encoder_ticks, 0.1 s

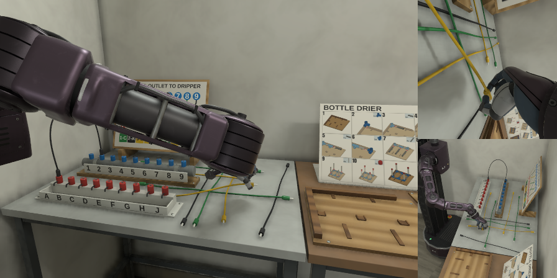R joints 55 47 -77 81 24 -43 21, 609 -276 54, 25 -45 -85, 88 47 2, 2, tips 14 28 90, 15 48 92, 5 37 54, -8 34 49, -18 34 44. Torso joints 710. Base. Camera -113 -548 420, 83 48 -27, 50 -87 -1
2679,2584,1168,2973,2320,1553,2293,2,14,28,90,15,48,92,5,37,54,-8,34,49,-18,34,44,710,0,0,2048

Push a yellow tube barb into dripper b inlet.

2745,2623,1185,3020,2436,1511,2235,0,15,34,87,16,42,88,5,38,53,-8,35,48,-18,34,44,710,0,0,2048
